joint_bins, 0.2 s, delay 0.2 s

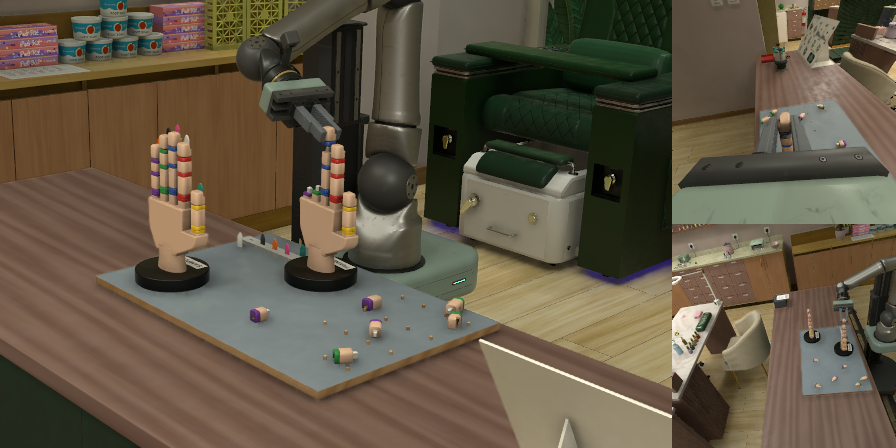R joints 74 -11 -18 125 68 74 -110, 218 -337 267, 91 -12 -39, -13 -99 0, 18. Torso joints 318. Base. Camera 1485 -1541 670, -68 66 -30, 69 72 3

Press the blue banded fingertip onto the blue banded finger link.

127 129 128 130 127 126 127 0 128 128 128 128
